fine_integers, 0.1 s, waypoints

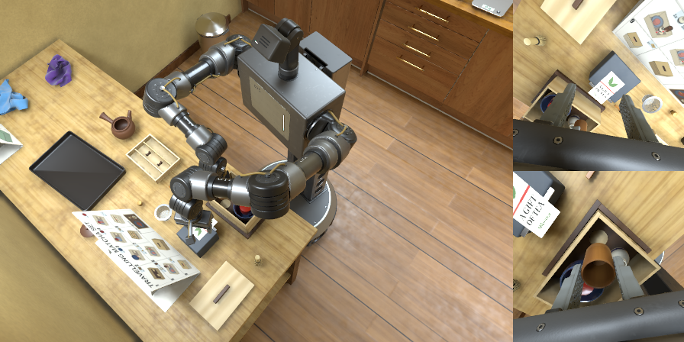R 408 33 155, 0 0 -100, -43 -90 0, 41. L 568 155 272, 1 1 -100, 65 -76 0, 61. Base. Camera 630 631 1453, -26 -39 -88, -78 62 -5
40809,3319,15505,30607,-7005,-67,4102,56841,15510,27210,-29424,-10919,-115,6086,0,0,0

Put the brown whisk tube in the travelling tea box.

40879,3252,9482,30590,-6988,39,3735,56855,15387,27211,-29539,-10878,-46,6034,2,0,6
